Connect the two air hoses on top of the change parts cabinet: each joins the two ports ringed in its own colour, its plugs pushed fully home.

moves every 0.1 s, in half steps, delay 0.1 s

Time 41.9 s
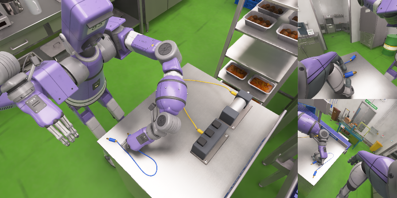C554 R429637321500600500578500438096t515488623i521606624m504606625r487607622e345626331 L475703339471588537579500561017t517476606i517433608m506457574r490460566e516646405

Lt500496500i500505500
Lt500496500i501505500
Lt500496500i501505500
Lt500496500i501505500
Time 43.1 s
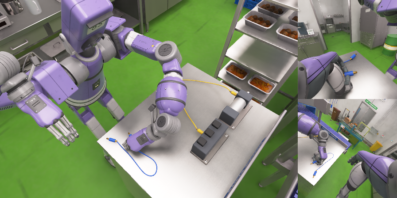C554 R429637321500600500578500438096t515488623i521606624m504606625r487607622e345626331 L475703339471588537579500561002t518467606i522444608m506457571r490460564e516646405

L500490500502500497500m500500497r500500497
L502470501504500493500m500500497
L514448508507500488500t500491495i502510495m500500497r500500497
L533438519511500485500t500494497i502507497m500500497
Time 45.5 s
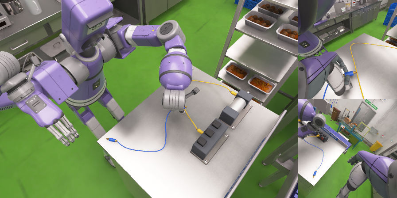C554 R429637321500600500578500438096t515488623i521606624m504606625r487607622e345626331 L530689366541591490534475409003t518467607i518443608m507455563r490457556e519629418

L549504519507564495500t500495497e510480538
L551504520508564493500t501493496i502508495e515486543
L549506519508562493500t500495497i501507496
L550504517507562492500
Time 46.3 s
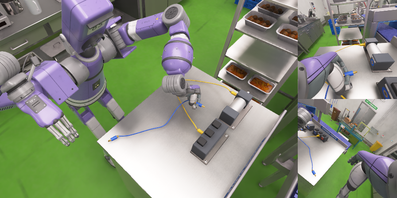C554 R429637321500600500578500438096t515488623i521606624m504606625r487607622e345626331 L550691373530589466446486417003t518467607i518443608m507455563r490457556e526625440

L568514509506544485500t501492496i502509495
L569518496508526486500t501491495i502510494
L550516485507510488500t501490494i502512493
L528512484505502491500t501489494
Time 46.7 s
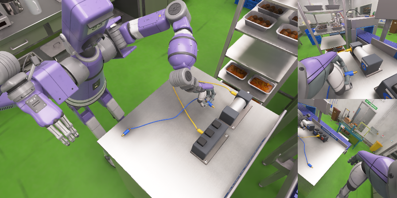C554 R429637321500600500578500438096t515488623i521606624m504606625r487607622e345626331 L564694374528589463425497434002t518466606i519444608m507455563r490457556e528628445

L511506488t500491495i502511494
L505504496501500498500t500494497i501507496
Lt500496498i501506497
hold
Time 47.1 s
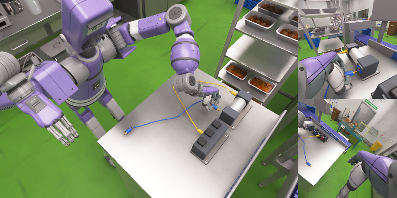C554 R429637321500600500578500438096t515488623i521606624m504606625r487607622e345626331 L567695372531588465424500435002t518466606i518444608m507455563r490457556e528629443

hold
L505500496500490500500
L508500493500480500500
L510500490500482500500
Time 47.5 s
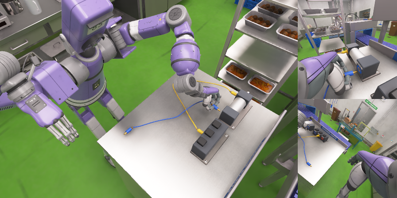C554 R429637321500600500578500438096t515488623i521606624m504606625r487607622e345626331 L568695372533588467429500430003t518467607i518443608m507455563r490457556e528630440

L509498489500488500500
L509498492
L509500492
L506500494
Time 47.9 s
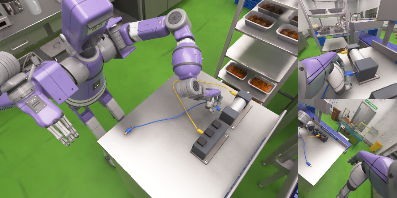C554 R429637321500600500578500438096t515488623i521606624m504606625r487607622e345626331 L570695370535588469433500426003t518467607i518443608m507455563r490457556e527631436

Lt500495497i501508496
Lt501494496i502509495
Lt501492496i502510495
Lt501491496i502511494
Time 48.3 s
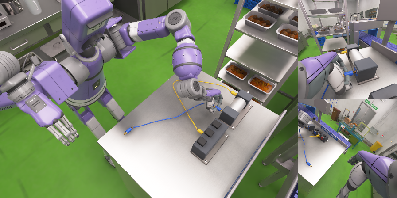C554 R429637321500600500578500438096t515488623i521606624m504606625r487607622e345626331 L570695370535588469433500426002t518466606i519443608m507455563r490457556e527631436

Lt501490495i502512493
L502500497t501487493i503514491
L504500493t502484491i503517489
L504498489t502483491i501518487
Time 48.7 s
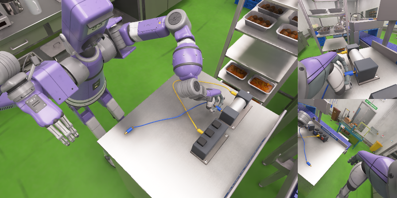C554 R429637321500600500578500438096t515488623i521606624m504606625r487607622e345626331 L570695369535588469433500426002t517466606i520443608m507455563r490457556e527631436

L507498488
L508500486
L508500486
L509500484
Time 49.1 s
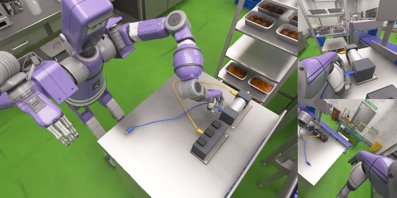C554 R429637322500600500578500438096t515488623i521606624m504606625r487607622e345626331 L571695368535588469433500426002t517466606i518443608m507455563r490457556e527631434

L510500483
L510500483
L507500483
hold
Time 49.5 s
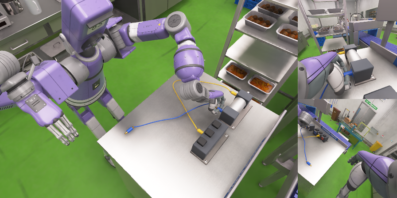C554 R429637322500600500578500438096t515488623i521606624m504606625r487607622e345626331 L572695367535588469433500425002t517465606i518443608m507455563r490457556e527632433

L505500487
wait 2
L502500492t504486493i504517489
L499500497t504488494i503515490
L497500501i503514491
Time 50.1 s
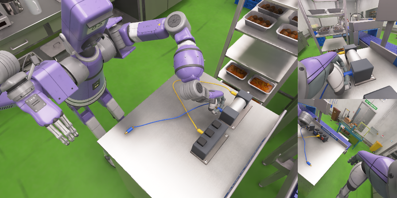C554 R429637322500600500578500438096t515488623i521606624m504606625r487607622e345626331 L572695367535588469433500426002t517466606i518443608m507455563r490457556e527632434

L496500502t503489495
L496500502
Lt502490495i502513492
hold
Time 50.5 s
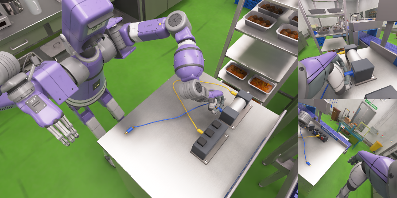C554 R429637321500600500578500438096t515488623i521606624m504606625r487607622e345626331 L571695368535588468433500426002t519466606i519444608m507455563r490457556e527631435

Lt501492496i501511493
Lt500495498i500508495
Lt500498499i500503498
L500500500t500501500i501500500
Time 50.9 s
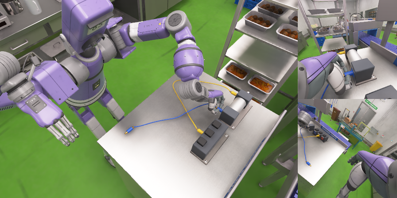C554 R429637321500600500578500438096t515488623i521606624m504606625r487607622e345626331 L571695368535588469433500426003t519467607i519443608m507455563r490457556e527631435

L501500498t500501500i500499500
L501498498t500502500i500498500
L499486502t500503500i500498500
L490472506t500506500i501493500m500500502r500501502
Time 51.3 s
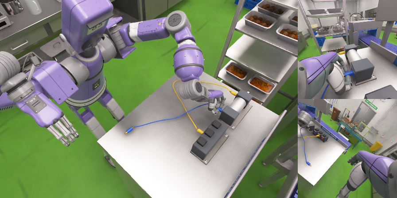C554 R429637321500600500578500438096t515488623i521606624m504606625r487607622e345626331 L571694368535588469433500426006t519469607i519441609m507455563r490457556e527631435

L470456508500504500500t498510499i499488499m500501506r500501505
L448450507500510500500t497512500i498486499r500503506
L422462499500528500500t498508500i497490499m500500506r500502507
L402482490500546500500m500500506r500501505
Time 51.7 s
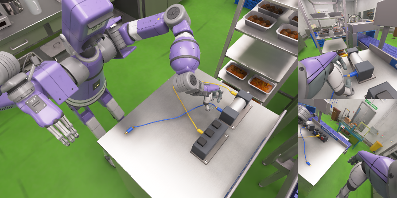C554 R429637321500600500578500438096t515488623i521606624m504606625r487607622e345626331 L561685368532588465426500433025t517481606i517427608m507456569r490460562e526625440

L392492487500556500500r500500504
L391494486500560500500e494478538
L390496483501564503500
L392498484501564503500m500500501
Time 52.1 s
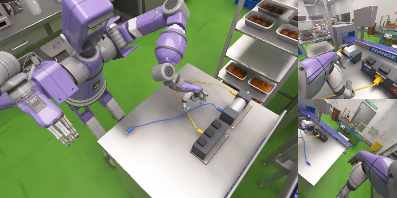C554 R429637321500600500578500438096t515488623i521606624m504606625r487607622e345626331 L538684365515588456405501468026t517481606i516425608m507456574r490460566e525621447

L390502483499564502500
L393506482500564500500
L391510481502564501500e501502505
L394512480501564503500e500502500
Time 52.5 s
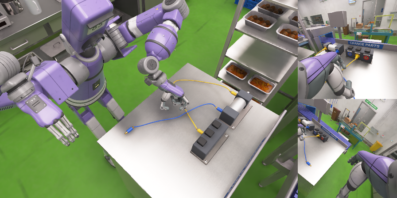C554 R429637321500600500578500438096t515488623i521606624m504606625r487607622e345626331 L514685361494589454401501514026t517481606i516425608m507456574r490460566e525621451

L395516481499562502500e503506495
L394520480499564502500e505512484
L392520479499564502500e506512478
L396520480499558502500
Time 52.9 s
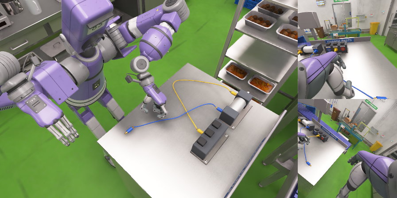C554 R429637321500600500578500438096t515488623i521606624m504606625r487607622e345626331 L492688357474588461417500555026t517481606i516425608m507456574r490460566e525622448

L409528482501544503500
L427530486502528501500
L459530490500514500500
L481526496
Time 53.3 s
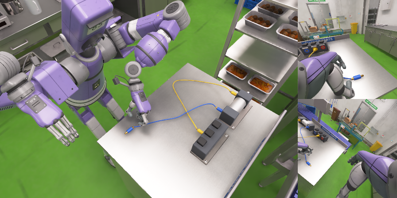C554 R429637321500600500578500438096t515488623i521606624m504606625r487607622e345626331 L476694354466589468432500573026t517481606i516425608m507456574r490460566e525625438

L497516498499502502500
L500508500
hold
hold
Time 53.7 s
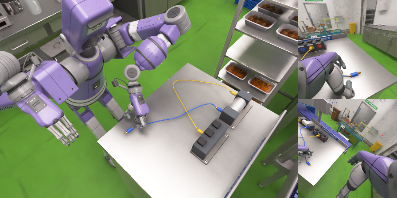C554 R429637321500600500578500438096t515488623i521606624m504606625r487607622e345626331 L476696354465588468432500574026t517481606i516425608m507456574r490460566e526627437

hold
L493508489t500495500i500505500
L487516479
L485524473i500505500e493512459
L490528478500502500500i500505500e494512466
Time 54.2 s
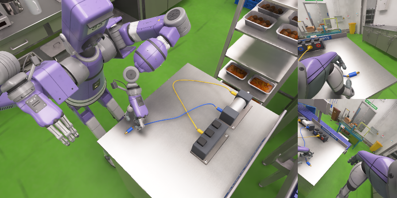C554 R429637321500600500578500438096t515488623i521606624m504606625r487607622e345626331 L474698352465588468432500574020t517478606i517429608m507456574r490460566e525629432

L493528489i501505500e498518476
L498522499t501498500i501505500
L500512500t501497500i501505500
L500506500t500496500i500505500
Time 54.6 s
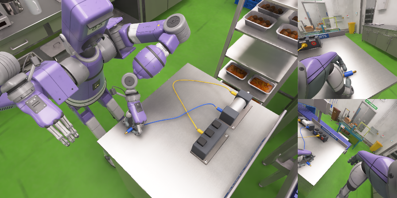C554 R429637321500600500578500438096t515488623i521606624m504606625r487607622e345626331 L473703349465588469433500574015t517476606i518435608m507456574r490460566e526632429

Lt500496500i500505500
Lt499496500i500505500
Lt500496500i501505500
Lt500496500i501504500
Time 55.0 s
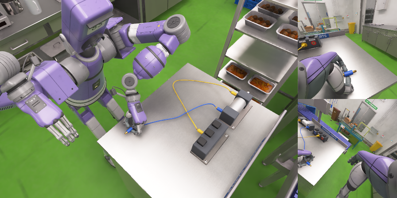C554 R429637321500600500578500438096t515488623i521606624m504606625r487607622e345626331 L473703349465588469433500574008t518471606i518441607m507456574r490460566e526632429

Lt499496500i500504500
Lt499499500i499500500
Lt500496498i501504498m500500499r500500499
Lt501491496i502509496m500500497r500500497
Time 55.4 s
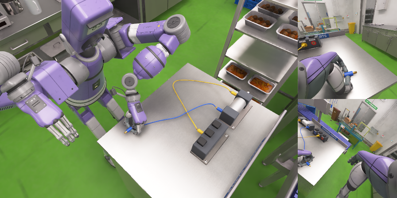C554 R429637321500600500578500438096t515488623i521606624m504606625r487607622e345626331 L473703349465588469433500574004t518468606i519443607m507456574r490460566e526632429

Lt500488495i502512494
Lt500489495m500500497r500500497
L500500500m500500497r500500497
L500488500m500500497
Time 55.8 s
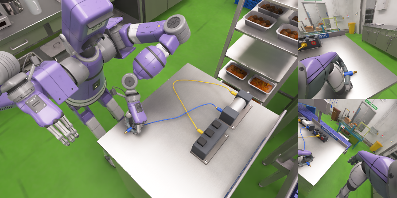C554 R429637321500600500578500438096t515488623i521606624m504606625r487607622e345626331 L473703349465588469433500574002t518466606i519444607m507456570r490460562e526632429

L503472502i502512494m500500497r500500497
L514450504500494500500t500493497i501509496m500500497r500499497
L531440506500486500500t500496498i500506497m500500497
L557450510502470501500m500500497r500499497e492458542
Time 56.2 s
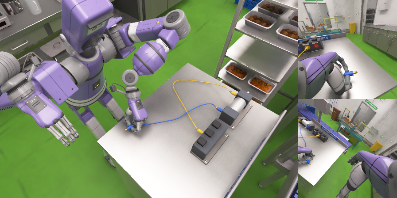C554 R429637321500600500578500438096t515488623i521606624m504606625r487607622e345626331 L476695350466588467430500571002t518466607i518443608m507456567r490459558e525626434

L578470513503454502500m500500497
L585484512504442505500r500499498
L585490512503438506500t501495497i502508496m500499498
L585492512503438506500t501493496i502509495r500499499
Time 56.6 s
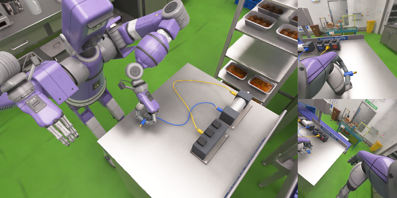C554 R429637321500600500578500438096t515488623i521606624m504606625r487607622e345626331 L493690352477588458409495540002t518466607i518443609m507456564r490458556e524622439

L587494513504438505500i502510494e496490502
L587496513501438505500t500491495i501511493e493490496
L585500512501438505500t501490495i502512493
L585502512501438505500t500491495i502511494
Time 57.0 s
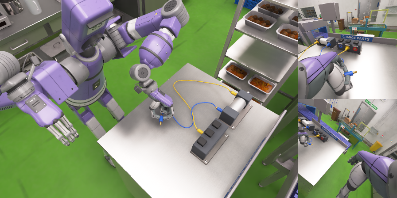C554 R429637321500600500578500438096t515488623i521606624m504606625r487607622e345626331 L512689355493588453401490497002t518466606i518444608m507455563r490457555e524621439

L584506511500440504500t501490494i503512493
L585508512500438504500t500491495i502510494
L585510512499438506500t500492496i502509495
L586510508497438505500t500494497e500512477
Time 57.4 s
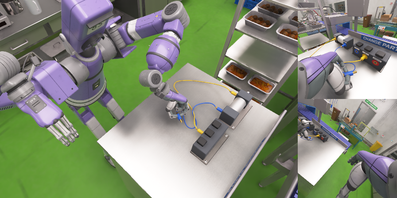C554 R429637321500600500578500438096t515488623i521606624m504606625r487607622e345626331 L530690358510588453412486455002t518466606i518444608m507455563r490457555e524624436

L583512504498440503500t500493496
L577516494498452503500t500491495i502511493
L565518487497466501500t500490495i502512493
L547516483498482499500t501489494
